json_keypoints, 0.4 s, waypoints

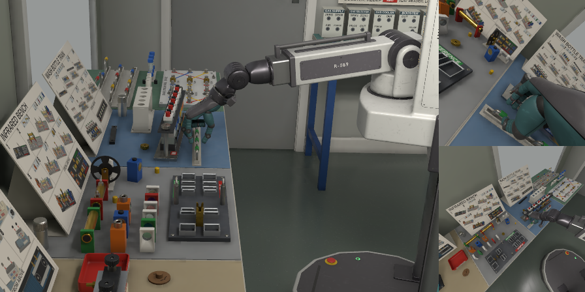R 609 272 72, 0 0 -100, 96 29 0, 24, tips 15 28 122, 23 68 123, 6 68 123, -8 31 78, -18 32 70. Base. Camera 61 2127 849, 23 -90 -38, -96 -26 3
{"arm": {"points": [609.3, 271.8, 192.4, 588.0, 265.6, 72.4, 630.6, 278.4, 72.4], "thumb": [15.3, 28.1, 122.0], "index": [23.3, 67.5, 122.8], "middle": [6.4, 67.6, 122.7], "ring": [-8.5, 31.2, 78.0], "little": [-18.2, 31.9, 70.3]}, "base": [0.0, 0.0, 0.000]}

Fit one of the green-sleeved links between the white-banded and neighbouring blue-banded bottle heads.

{"arm": {"points": [611.8, 270.5, 168.4, 590.4, 264.2, 48.4, 633.2, 277.0, 48.4], "thumb": [15.3, 27.8, 122.1], "index": [24.0, 67.6, 122.7], "middle": [6.4, 67.7, 122.6], "ring": [-8.5, 31.0, 77.9], "little": [-17.3, 32.2, 70.0]}, "base": [-0.1, -0.4, 0.000]}
